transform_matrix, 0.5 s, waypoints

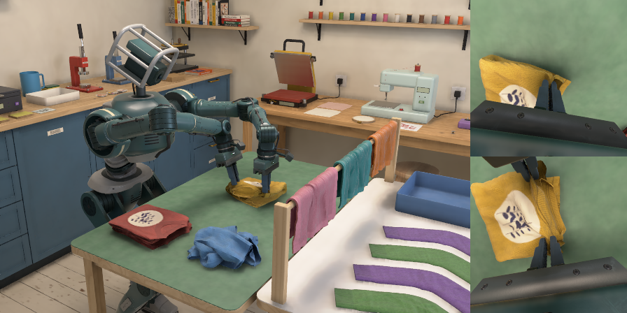R 435 53 841, 31 0 -95, 0 -100 0, 8. L 565 58 838, 1 0 -100, 2 -100 0, 4. Base. Camera 1349 -1370 1534, -51 79 -33, 84 54 0
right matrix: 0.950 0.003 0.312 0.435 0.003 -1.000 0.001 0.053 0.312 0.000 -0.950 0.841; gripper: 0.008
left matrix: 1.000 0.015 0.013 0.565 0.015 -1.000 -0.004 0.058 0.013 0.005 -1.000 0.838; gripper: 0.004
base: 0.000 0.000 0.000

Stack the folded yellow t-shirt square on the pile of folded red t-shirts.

right matrix: 0.950 0.003 0.311 0.435 0.003 -1.000 0.000 0.053 0.311 0.001 -0.950 0.845; gripper: 0.006
left matrix: 1.000 0.015 0.013 0.565 0.015 -1.000 -0.003 0.058 0.013 0.004 -1.000 0.843; gripper: 0.000
